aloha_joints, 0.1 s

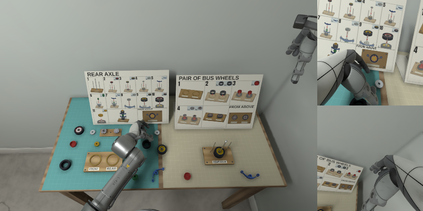R joints 105 35 -57 84 -108 100 -113, 605 47 553, 0 0 -100, 100 0 0, 104, tips 9 -10 133, 25 112 135, 7 113 135, -11 113 131. L joints -19 38 -2 113 20 -38 77, 500 460 49, 46 -49 -74, -72 -70 2, 25, tips 15 -21 122, 17 -77 123, 7 -47 80, -11 -43 71. Torso joints 833. Base. Camera 80 224 908, 55 25 -80, 40 -92 -1
[-0.325, 0.659, -0.036, 1.976, 0.348, -0.670, 1.342, 0.24, 0.015, -0.021, 0.122, 0.017, -0.077, 0.123, 0.007, -0.047, 0.080, -0.011, -0.043, 0.071, 1.841, 0.614, -0.989, 1.459, -1.888, 1.747, -1.975, 1.00, 0.009, -0.010, 0.133, 0.025, 0.112, 0.135, 0.007, 0.113, 0.135, -0.011, 0.113, 0.131, 0.833, 0.000, 0.000, 0.000]

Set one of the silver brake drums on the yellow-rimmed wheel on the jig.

[-0.324, 0.628, -0.026, 1.960, 0.318, -0.674, 1.351, 0.21, 0.016, -0.024, 0.122, 0.017, -0.075, 0.122, 0.007, -0.047, 0.080, -0.011, -0.044, 0.071, 1.841, 0.613, -0.989, 1.459, -1.888, 1.747, -1.974, 1.00, 0.009, -0.010, 0.133, 0.025, 0.112, 0.135, 0.007, 0.113, 0.135, -0.011, 0.113, 0.131, 0.833, 0.000, 0.000, 0.000]
